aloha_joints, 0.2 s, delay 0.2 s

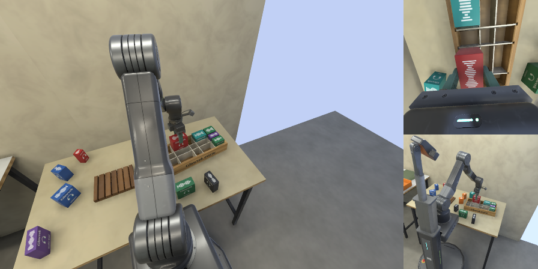R joints 16 48 86 0 47 69, 537 -201 124, 0 0 -100, -100 -8 0, 54. Torso joints 524. Base. Camera -94 -37 769, 64 -32 -70, -44 -90 0
[0.273, 0.831, 1.493, 0.003, 0.819, 1.212, 0.49, 0.524, 0.000, 0.000, 0.000]

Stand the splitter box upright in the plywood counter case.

[0.273, 0.871, 1.500, 0.003, 0.771, 1.212, 0.47, 0.524, 0.000, 0.000, 0.000]
